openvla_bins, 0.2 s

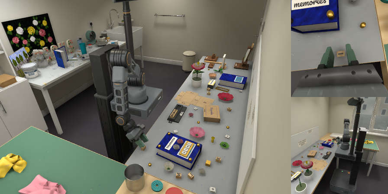R -12 267 1132, 62 78 11, -46 47 -75, 36. Base. Camera 1677, -5 -85 -53

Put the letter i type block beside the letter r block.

129 132 131 128 128 128 97 128 128 128
